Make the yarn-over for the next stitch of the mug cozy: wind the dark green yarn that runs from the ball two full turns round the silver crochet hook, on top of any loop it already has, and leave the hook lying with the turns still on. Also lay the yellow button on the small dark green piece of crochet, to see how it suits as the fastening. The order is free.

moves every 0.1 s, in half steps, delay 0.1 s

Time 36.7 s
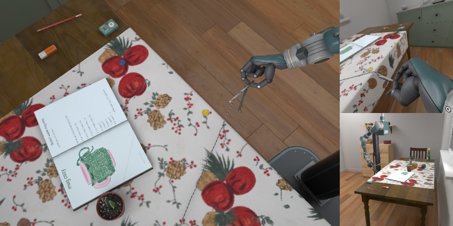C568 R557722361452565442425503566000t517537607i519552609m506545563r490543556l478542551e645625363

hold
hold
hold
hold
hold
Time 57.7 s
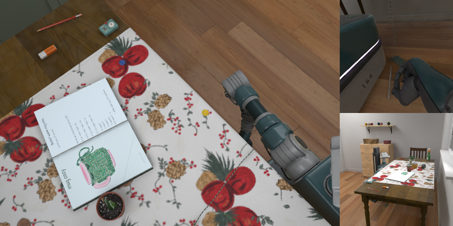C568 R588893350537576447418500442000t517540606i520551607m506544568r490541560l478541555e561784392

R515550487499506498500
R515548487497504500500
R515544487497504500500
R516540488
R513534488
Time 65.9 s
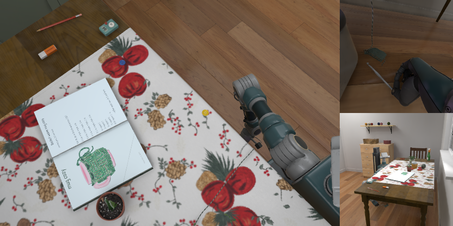C568 R575911350511590459404500474000t517539605i520551607m506544568r490542560l479540554e573793393

R500500500t501502500
R502502496500506500500t501501500i500499500m500500501r500500501l500500501
R506504491500518500500t500497500i499504500m500500503r500500502l500500502
R508504487500526500500t500493502i498509501m500500505r500499505l501498503e520520498
R508506484500528500500t500492501i498511500m500500505l501498503
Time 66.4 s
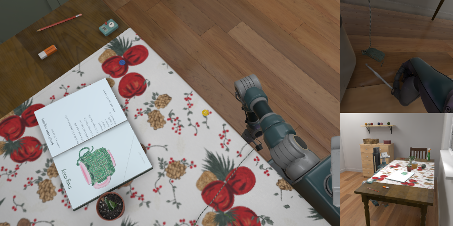C568 R576912349508591458402500482000t517538605i520553607m506544570r490542561l479540556e574794393

R505508484500530500500m500499503r500499503
R508508484499530498500m500500502r500500502l500500501
R508506484500530500500r500500501l500501501
R507506485500530500500
R506506488500524500500
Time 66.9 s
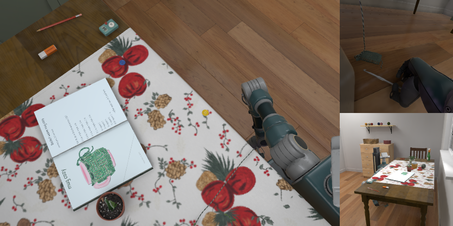C568 R577914345496591458400500510007t517531606i518563608m507544574r490540566l479539559e582799393

R505504494502512499500l500500501
R500500497
R498498501500500500500
hold
R500500500
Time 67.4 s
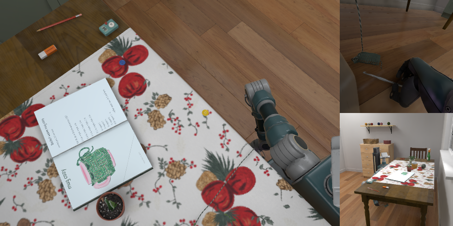C568 R578914343493591458402500518007t517531607i518563608m507544574r490540566l479539560e586801392

R500502500
R499506498
R499510498
R500510500
R500510500
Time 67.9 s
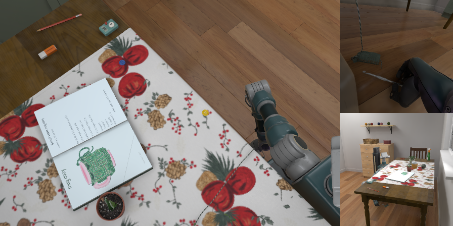C568 R578916343493591458402500518007t517531607i518563608m507544574r490540566l479539560e586802392

R500510500
R500510497
R502510499
R500510500t500501500
R500510500
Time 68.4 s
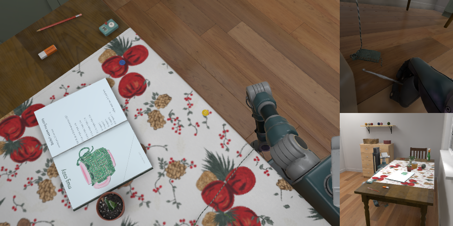C568 R578918343493591458402500518007t517531606i518563608m507544574r490540566l479539560e587804391

R500498500
R500498500i500500501
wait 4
Rt500503500i500496500
Rt500504500i500495500
R500502500i500495500
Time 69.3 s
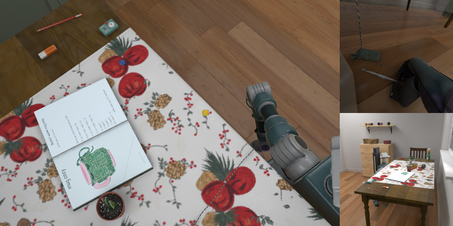C568 R578918343493591458402500518005t517532606i518562608m507544574r490540566l479539560e588805391

Ri501494500
Rt500502500i501495500
Ri501495500
Rt500502500i501495499
Rt500503500
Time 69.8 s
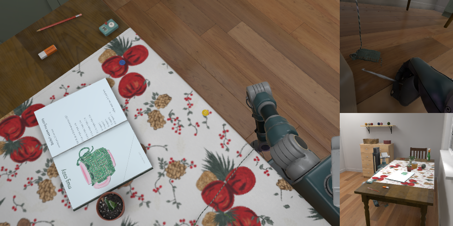C568 R578918343493591458402500518000t518536606i519555608m507544574r490540566l479539560e588805391

hold
Rt500500499
Rt500502498i500496498m500500498r500500498l500501498
Rt500504497i500495496m500500497r500500497l501500497
Rt500503498i500496497
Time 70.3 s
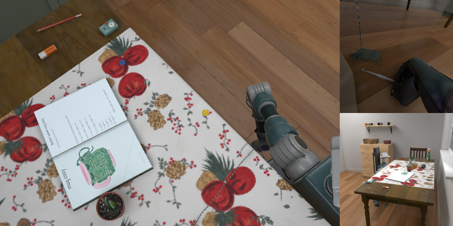C568 R578918343493591458402500518000t518537606i519552608m507544574r490540566l479539559e588805391

R500500500m500500497r500500497l501500497
Rt500501499i500498499m500500497r500500497
Rm500500497l500500498
Rm500500497r500501498l500501498
R500496500t500502500i500497499
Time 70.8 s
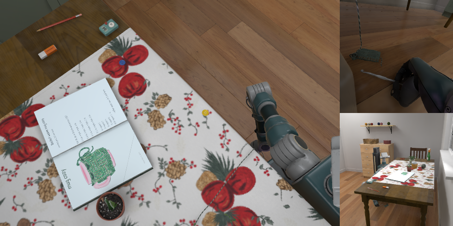C568 R578919343493591458402500518000t518536606i519552608m507544569r490540561l479539555e588805391

R500488500498500501500
R500482503
R500478503498500501500
R498476504496500501500
R497474507
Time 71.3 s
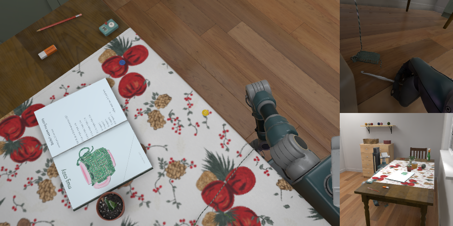C568 R578915344492590457402500518000t518536606i519552608m507544567r490541560l479540554e586802392

R495470511497502500500
R493466515497506502500
R492464520497508502500
R489460523497508500500
R486458525497508500500e459466505
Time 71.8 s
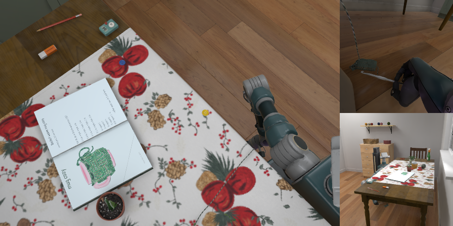C568 R576907347490589455402500521000t518536606i519552608m507544567r490541560l479540554e583796395

R487458527498510501500e451470501
R487458527497510502500e452472498
R488458528496510501500e452472495
R487456527497510500500e455472493
R487456527498510501500e458470493
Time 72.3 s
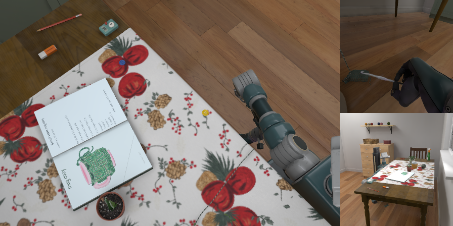C568 R572895354485587453404500530000t518536606i519552608m507544567r490541560l479540554e571787395

R489462523498508501500e464478491
R495480514
R498494504
hold
hold
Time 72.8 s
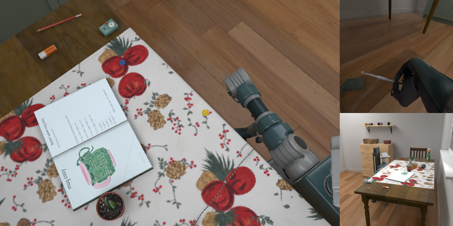C568 R570888359482587453406500535000t518536606i519552608m507544567r490541560l479540554e563782393

hold
R502496499
R500490500e501490502
R500482500e503482500
R500476500e502476499
R500470500e502470499
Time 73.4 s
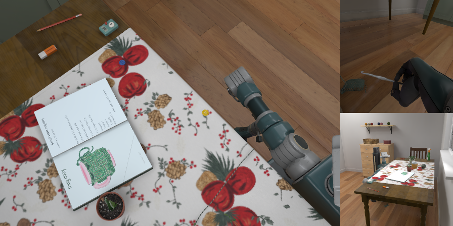C568 R570885359482587453406500535000t518536606i519552608m507544567r490541560l479540554e563780393

R499464498e501464502
R502458499e498460501
R502452499e494456499
R500448500e494452499
R499456498e497456500
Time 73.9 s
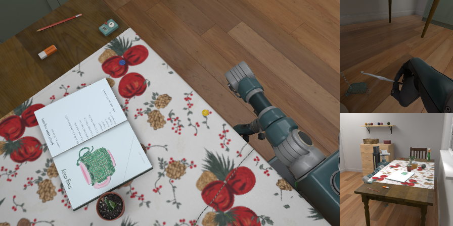C568 R570874359483587453406500535000t518536606i519552608m507544567r490541560l479540554e563770393

R499458498e500458500
R500456500e500458500
R500460500e500460500
R500462500e503460500
R500456500e500456500
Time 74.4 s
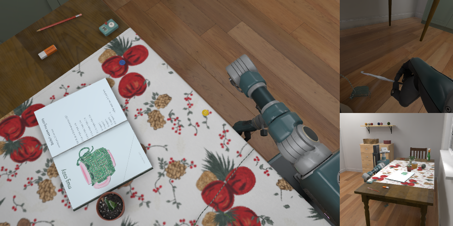C568 R570862359482587453406500535000t518536606i519552608m507544567r490541560l479540554e562758393

R500452500e500454500
R499454498e500456500
R500458497e500458500
R502456499e500458500
R500458500e501458502
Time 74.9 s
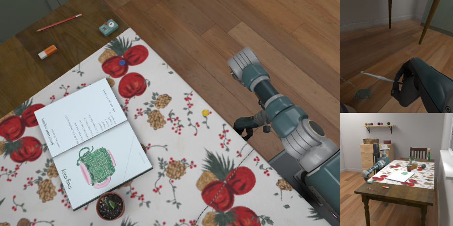C568 R570850359483587453406500535000t518536606i519552608m507544567r490541560l479540554e562746393

R500464500e500464500
R500464500e500464500
R499460498e500462500
R500462497e500464500
R502462499e500464500
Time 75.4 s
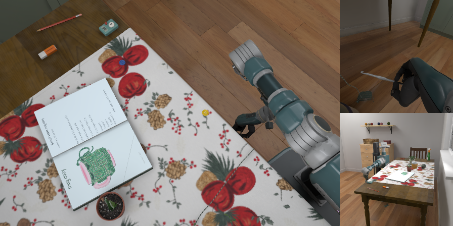C568 R570840359482587453406500535000t518536606i519552608m507544567r490541560l479540554e562735393

R500466500e502464499
R500460500e500460500
R499458498e500460500
R499462498e500462500
R502460499e500460500
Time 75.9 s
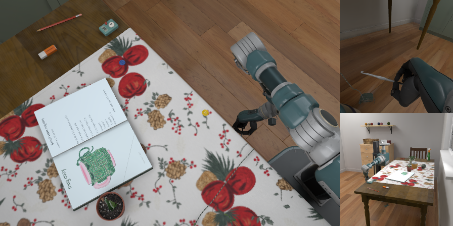C568 R570829359482587453406500535000t518536606i519552608m507544567r490541560l479540554e562725393

R502458499e500460500
R500460500e500460500
R499460498e500460500
R500460500e500460500
R502462499e500462500
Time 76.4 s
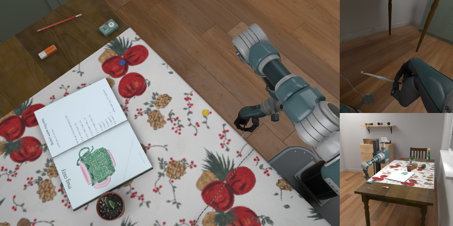C568 R570819359482587453406500535000t518536606i519552608m507544567r490541560l479540554e562714393

R502460499e500460500
R499458498t500503499i501497498e500458500
R499456498e500456500
R499456498e500456500
R499456498e500456500
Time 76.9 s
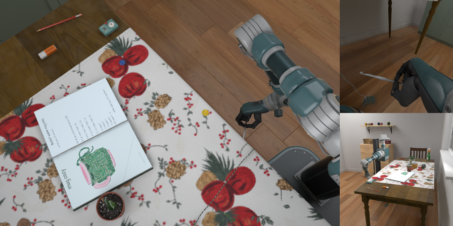C568 R570808359482587453406500535000t518537606i519552608m507544567r490541560l479540554e562703393

R502456499e500456500
R502454499e500456500
R499456498e500458500
R499460498e500460500
R502462499e500462500
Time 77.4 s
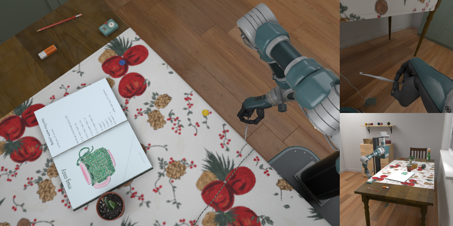C568 R570796359482587453406500535000t518537606i520552608m507544567r490541560l479540554e562692393

R502466499e503464500
R500472500e506468501
R499478498e506476501
R499484498e502484499
hold
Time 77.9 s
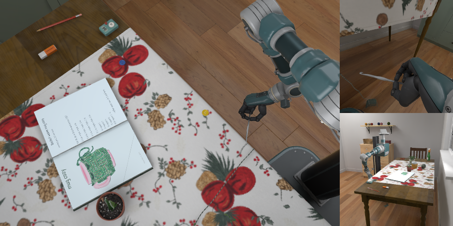C568 R570788359482587453406500535000t518537606i520552608m507544567r490541560l479540554e563683393

hold
R502498499
hold
hold
hold
R500496497
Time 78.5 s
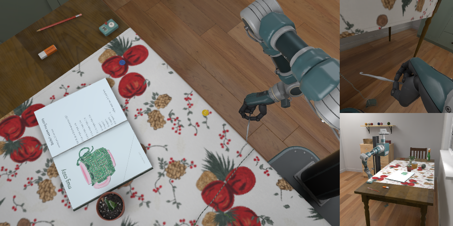C568 R570788359482587453406500535000t518537606i520552608m507544567r490541560l479540554e563682393

R500490497
R500482500e500482500
R500474500e503472500
R502468499e503466500
R500460497e501460502
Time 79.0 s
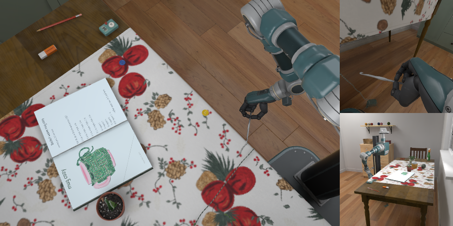C568 R570783359482587453406500535000t518537606i520552608m507544567r490541560l479540554e563678393

R499452498e496454501
R499450498e492454499
R499454498e493456497
R500454497e497456500
R500460497e500460500
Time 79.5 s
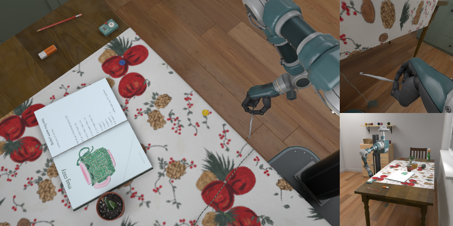C568 R570771359482587453406500535000t518537606i520552608m507544567r490541560l479540554e562667393

R500460500e500460500
R500462500e500460500
R500458497e500458500
R500456497e500456500
R499454498e500454500
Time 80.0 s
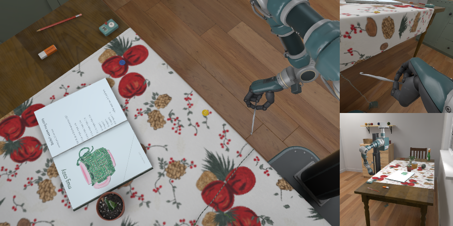C568 R570760359482587453406500535000t518537606i520552608m507544567r490541560l479540554e562656393

R499454498e497454500
R502458499e499458498
R502456499e500458500
R500462497e501460502
R500464497e500462500
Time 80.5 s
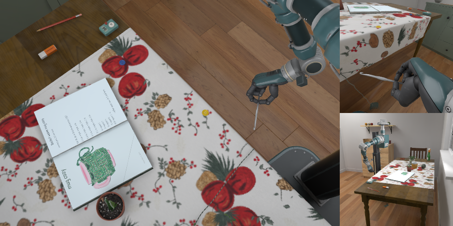C568 R570748359482587453406500535000t518537606i520552608m507544567r490541560l479540554e562644393

R499460498e499460498
R499454498e499454498
R500452497e498452501
R502460499e500460500
R500460500e499460498
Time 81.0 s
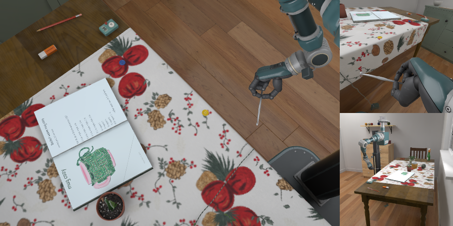C568 R570737359483587453406500535000t518537606i520552608m507544567r490541560l479540554e562633393

R499456498e499456498
R500454497e500454500
R500454497e500454500
R500454497e500454500
R500454497e500454500
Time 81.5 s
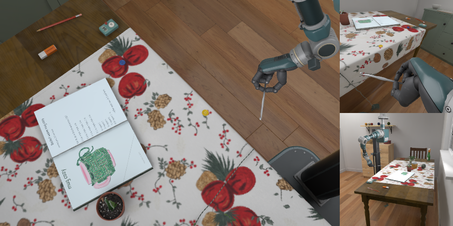C568 R570725359482587453406500535000t518537606i520552608m507544567r490541560l479540554e562621393

R500458497e501456502
R499464498e501462502
R502472499e503470500
R500480497e504478499
R500490497
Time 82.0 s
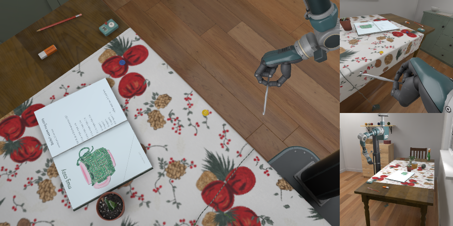C568 R570716359482587453406500535000t518537606i520552608m507544567r490541560l479540554e563611393

hold
hold
hold
R495498496500502500500
R475496486504512505500
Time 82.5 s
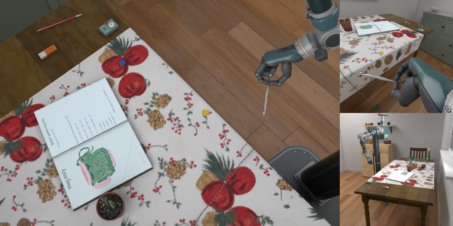C568 R570715359482587453406500535000t518537606i520552608m507544567r490541560l479540554e563610393

R454494474507524513500
R444494467509530516500
R443494465509530516500
R443494465508530514500
R442494468508530514500
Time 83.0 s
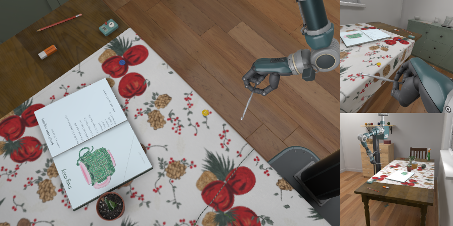C568 R557714352463586465417487555000t518537606i520552608m507544567r490541560l479540554e565614393

R442496468509530513500
R441496466511530515500
R441496466509530516500
R442496468508528514500
R442496468508526511500
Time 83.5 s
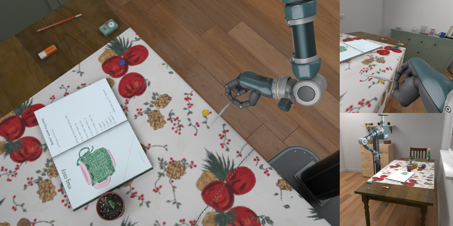C568 R540714345445582485438472573000t518537606i520552608m507544567r490541560l479540554e570626390

R441498466506522508500
R441500466504516505500
R439502467503512500500e508538477
R439502467502510499500e521540478
R442502468500510497500e527546473
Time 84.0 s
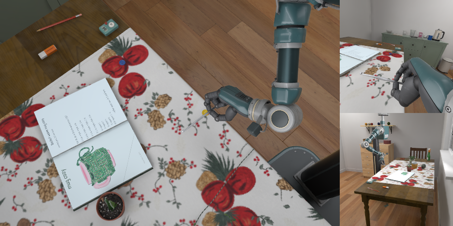C568 R524714337440580498452466581000t518537606i520552608m507544567r490541560l479540554e573639383

R442502468502510499500e521546468
R440502469502510499500e515548459
R440502469502510499500e509548454
R442502468500510497500e505548449
R442502468500510497500e499546444
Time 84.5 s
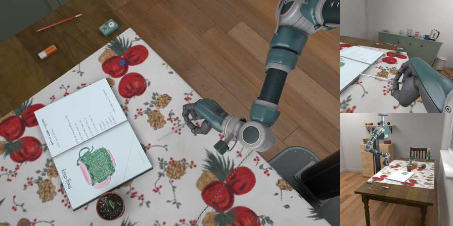C568 R508715329441581505460466585000t518537606i520552608m507544567r490541560l479540554e578652373

R442504468502510499500e488540442
R443504470502510499500e489538437
R444504471500510497500e487534438
R451506474499508498500
R456508477496504498500t501502499i500496497r499501499
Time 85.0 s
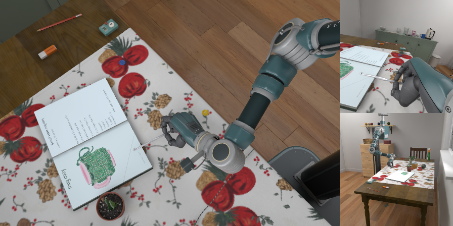C568 R492717321444582511467466588000t518537606i520552608m507544567r490541560l479540554e576663357

R464510481493502497500e487512465
R468514484492502496500e499516464
R472516486491500494500t501503499e496512471
R473516487489500495500i501497498
R475514489490500497500t500503499e492506476
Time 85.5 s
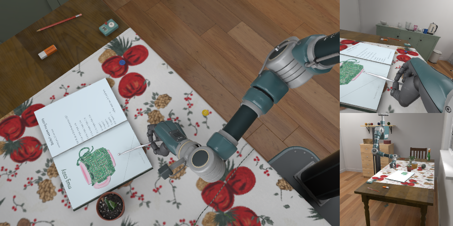C568 R482721316448585506468474591000t518536606i519552608m507544567r490542559l479540554e573667346

R477514489492500496500e500510470
R487508492e503508480
R498502497497500500500
hold
hold
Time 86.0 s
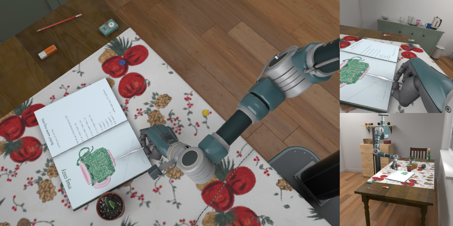C568 R478724314450587502468479592000t518536606i520552608m507544567r490542559l479540554e572669341

hold
hold
R504496499
hold
R504498499
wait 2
R503500500
